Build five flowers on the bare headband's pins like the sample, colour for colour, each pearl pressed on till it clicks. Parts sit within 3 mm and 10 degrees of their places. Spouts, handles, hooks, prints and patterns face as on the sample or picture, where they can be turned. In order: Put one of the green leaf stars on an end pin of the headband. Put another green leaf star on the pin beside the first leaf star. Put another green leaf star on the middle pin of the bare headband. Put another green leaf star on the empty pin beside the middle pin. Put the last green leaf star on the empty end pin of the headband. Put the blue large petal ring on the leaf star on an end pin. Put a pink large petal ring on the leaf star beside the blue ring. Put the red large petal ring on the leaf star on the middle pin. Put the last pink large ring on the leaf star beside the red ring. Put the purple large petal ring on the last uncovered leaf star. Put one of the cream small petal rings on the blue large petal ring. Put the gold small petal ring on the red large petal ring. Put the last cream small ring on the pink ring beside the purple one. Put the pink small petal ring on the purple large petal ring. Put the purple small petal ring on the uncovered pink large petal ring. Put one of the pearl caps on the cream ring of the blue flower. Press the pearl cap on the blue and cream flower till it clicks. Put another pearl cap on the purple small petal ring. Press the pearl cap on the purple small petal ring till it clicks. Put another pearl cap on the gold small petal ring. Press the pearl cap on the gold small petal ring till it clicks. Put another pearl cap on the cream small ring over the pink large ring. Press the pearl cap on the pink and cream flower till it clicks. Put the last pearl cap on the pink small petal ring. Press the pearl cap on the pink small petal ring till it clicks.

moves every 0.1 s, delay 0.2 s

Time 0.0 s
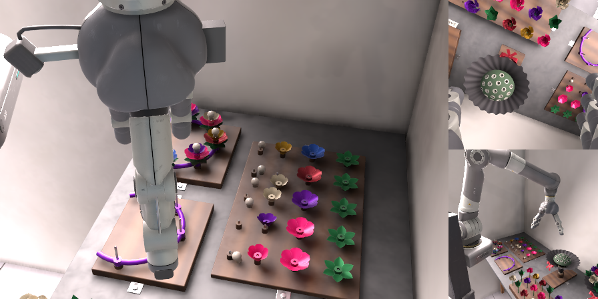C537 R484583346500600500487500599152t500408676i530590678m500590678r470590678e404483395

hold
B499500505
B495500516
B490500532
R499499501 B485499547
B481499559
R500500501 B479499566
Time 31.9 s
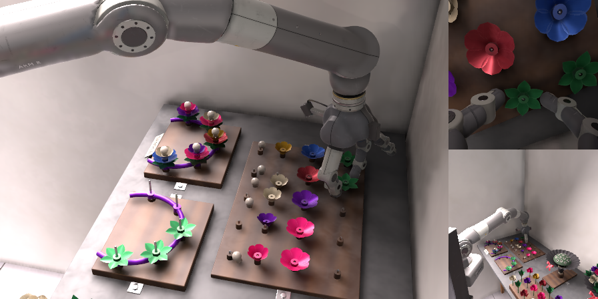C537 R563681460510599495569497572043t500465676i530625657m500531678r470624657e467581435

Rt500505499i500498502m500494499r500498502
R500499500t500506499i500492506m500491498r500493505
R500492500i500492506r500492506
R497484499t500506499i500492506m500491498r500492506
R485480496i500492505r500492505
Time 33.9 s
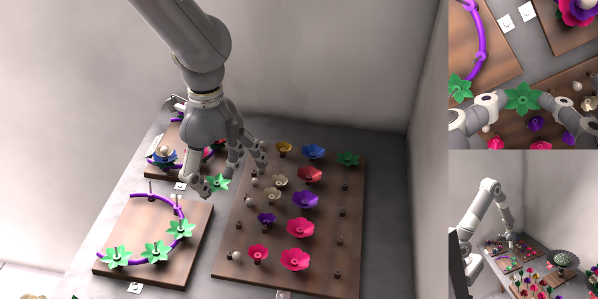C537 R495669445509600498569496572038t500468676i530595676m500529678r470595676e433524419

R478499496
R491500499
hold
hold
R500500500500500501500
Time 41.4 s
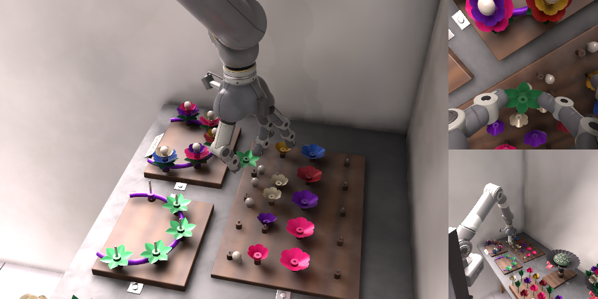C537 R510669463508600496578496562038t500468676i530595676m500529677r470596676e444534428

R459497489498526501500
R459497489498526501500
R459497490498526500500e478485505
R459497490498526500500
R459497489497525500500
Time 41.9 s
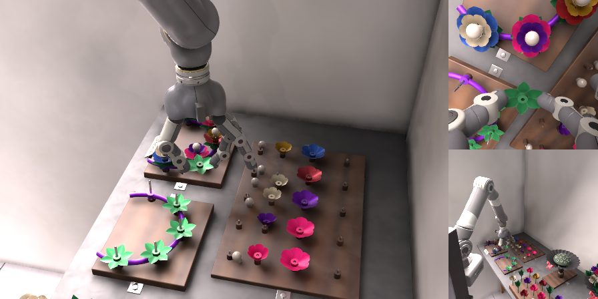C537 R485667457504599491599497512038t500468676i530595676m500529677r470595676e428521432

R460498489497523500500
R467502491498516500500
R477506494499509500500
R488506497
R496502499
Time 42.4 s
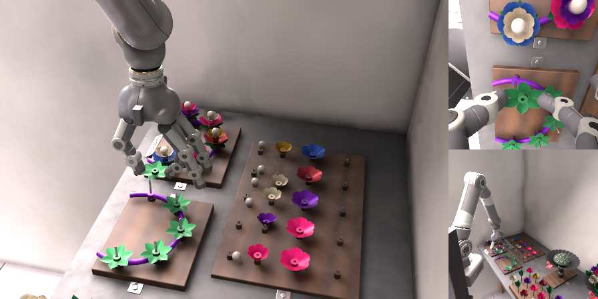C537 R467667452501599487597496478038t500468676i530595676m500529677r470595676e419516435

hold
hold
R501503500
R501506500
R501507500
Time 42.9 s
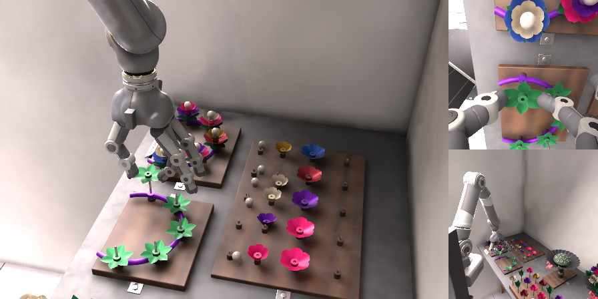C537 R465668452500599486597496476038t500468676i530595676m500529677r470595676e418516435

R500507500
R500509500
R500510500
R500511500
R500510500
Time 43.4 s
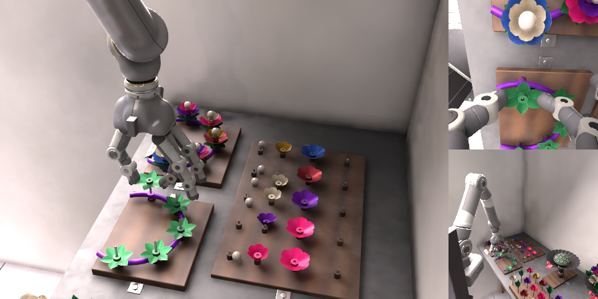C537 R465672452500599486597496476038t500468676i530595676m500529677r470595676e422518437

R500506500
hold
hold
R500501500t500504499m500494499
R500503500t500501500m500498500
R500503500t500499500m500501500
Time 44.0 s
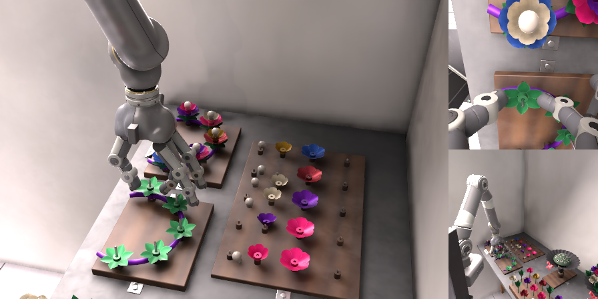C537 R465676452500599486597496476038t500468676i530595676m500529677r470595676e425520439

Rt500498500m500502500
Rt500496500m500503500
R500498500t500495500m500504500
R500492500t500488500i500515492m500512500r500514492
R503486501t500489500i500517491m500512500r500517491
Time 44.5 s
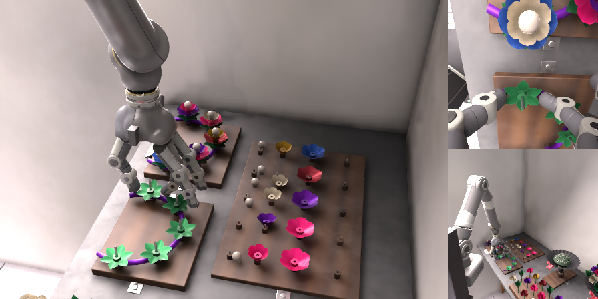C537 R465677452500599486597496476044t500465676i530595676m500532678r470595676e425521439

R515487506501497500500i500517490r500516490
R530491511501494501500i500516489r500515490
R541497515502489502500i500513490m500502500r500513490
R546500517502484502500i500509493
R548501518503482501500r500503497e528519493
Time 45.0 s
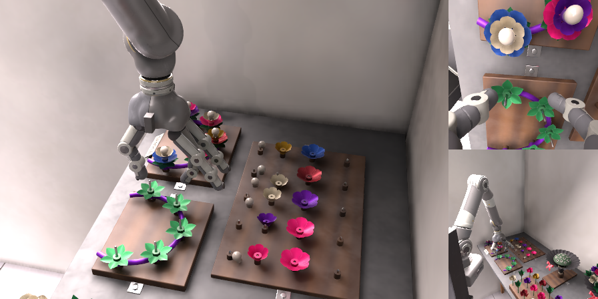C537 R474671455500599488598497483067t500454676i530618663m500544678r470618663e425520437

R548501518503482501500r500505496e528521492
R547501517503482501500
R547501518503482500500i500501499r500504497
R548501518503482499500
R547501518503482500500
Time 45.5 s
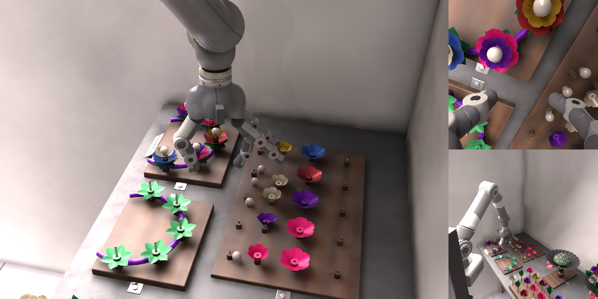C537 R500672465500600493599501517068t500453676i530624658m500544678r470624657e440531434

R547501518503482500500
R548502518503482499500
R547502517503482499500
R547501517503482499500
R546502517503483498500
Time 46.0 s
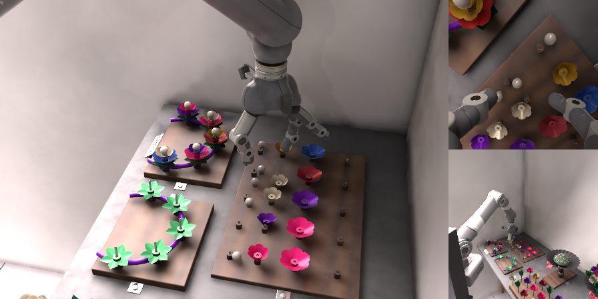C537 R527672474501600498587500550068t500453676i530625657m500545678r470624658e453547434

R543505516503484498500
R533511513502489498500
R521515509501494498500e509530513
R510511504501497499500e503515508
Re500503503
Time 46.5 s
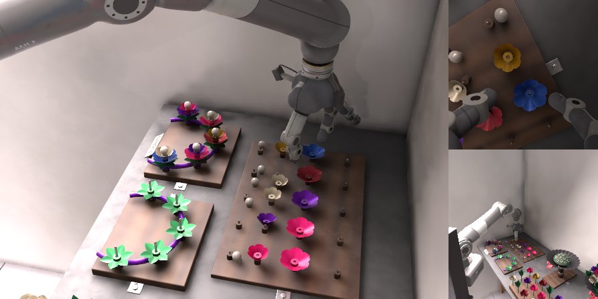C537 R548676482502600503570497571068t500453676i530625657m500545678r470624658e464570439

R501499500500500499500
hold
R500500500t500503500m500497500
R500503500t500512500m500488500
R500505500t500512500m500488500
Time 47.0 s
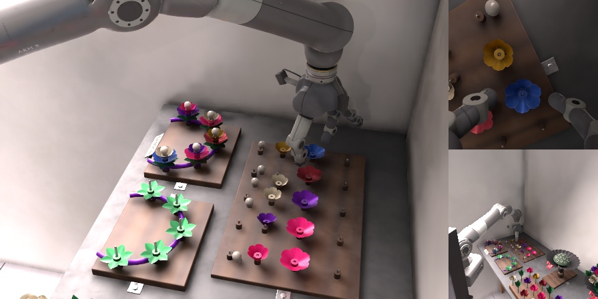C537 R550678483503600503569496572068t500453676i530625657m500544678r470624658e465574441

R500505501t500512500m500488500
R500502500t500503499i500499501m500496499r500500499
Rt500505499i500495504m500492498r500497503
Rt500505499i500493506m500491498r500492506
Rt500506499i500492506r500491507
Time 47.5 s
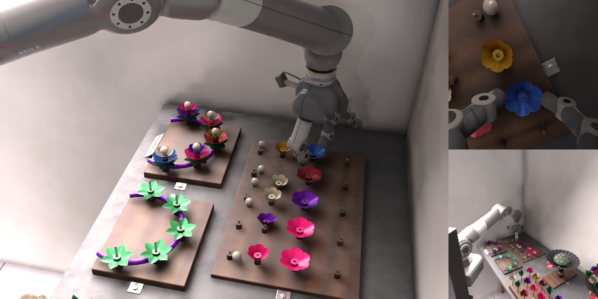C537 R550680483503600503569496572045t500464676i530624658m500533678r470622659e465575442

R500499500t500506499i500492506r500492506
R500492500i500492506m500492498r500492505
R498485499i500492505r500492505
R489480491500499500500i500492505r500492505
R477480481500498500500i500492505r500492505
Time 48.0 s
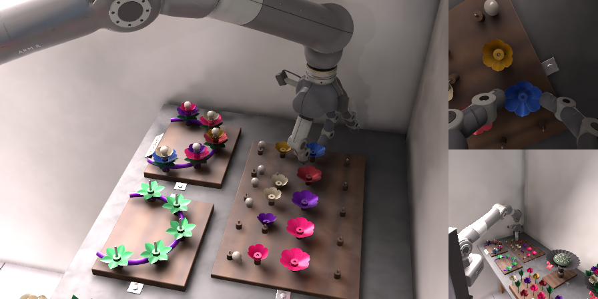C537 R550678483503600503569496572043t500465676i530612667m500532678r470609669e465574441

R466485472500496500500i500492505r500493504
R459492468500494500500i500492505r500496502e482454468
R457495467500493501500
R457496466500493501500i500497501r500498501
R457497466500493501500
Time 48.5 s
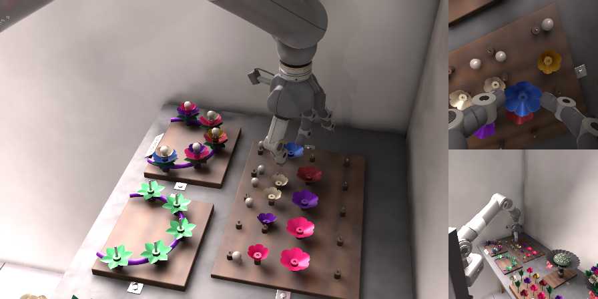C537 R534670470504600503563495577043t500465676i530600675m500532678r470600675e457553430

R457497466500492501500
R457497466500492501500i500497501r500498500
R457497466499493501500
R457496466499493501500r500498501
R458496466500493501500
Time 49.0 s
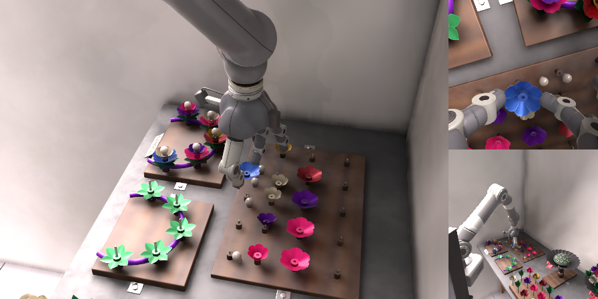C537 R510668452503600504552495585043t500465676i530596676m500532678r470597676e444534416

R458497466500493502500
R458497466500493502500e473483480
R458496466500493501500e471483481
R457496466500493501500e470484484
R457497466500493501500e469485487
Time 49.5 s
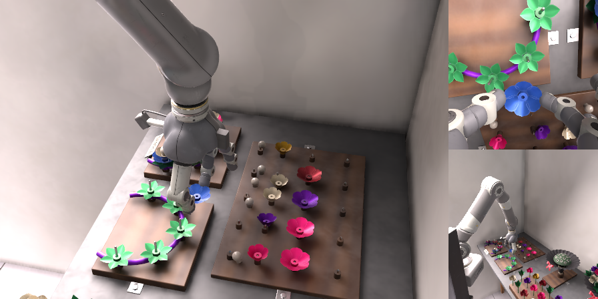C537 R486666433502600504540495592043t500465676i530595676m500532678r470596676e429522406

R458497466499493501500e468486489
R459497467499493500500e468487492
R460497468500494500500
R468502475500496501500
R479506483500498501500
